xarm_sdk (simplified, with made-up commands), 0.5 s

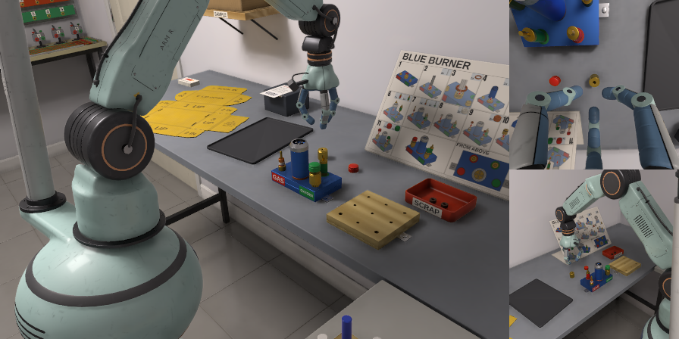R 524 -66 974, -2 0 -100, 67 74 -1, 33, tips 0 -28 145, 19 11 145, -20 11 144. Base. Camera -367 -664 1404, 64 61 -46, 65 -75 -9
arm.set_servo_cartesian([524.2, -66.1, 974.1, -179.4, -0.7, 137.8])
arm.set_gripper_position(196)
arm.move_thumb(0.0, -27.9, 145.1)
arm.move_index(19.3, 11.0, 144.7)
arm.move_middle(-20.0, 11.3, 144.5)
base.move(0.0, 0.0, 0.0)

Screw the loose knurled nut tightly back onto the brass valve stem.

arm.set_servo_cartesian([532.0, -67.8, 931.0, -179.6, -0.4, 139.1])
arm.set_gripper_position(233)
arm.move_thumb(0.0, -27.8, 146.5)
arm.move_index(24.4, 13.5, 146.9)
arm.move_middle(-23.9, 13.9, 146.7)
base.move(0.1, 0.0, 0.0)
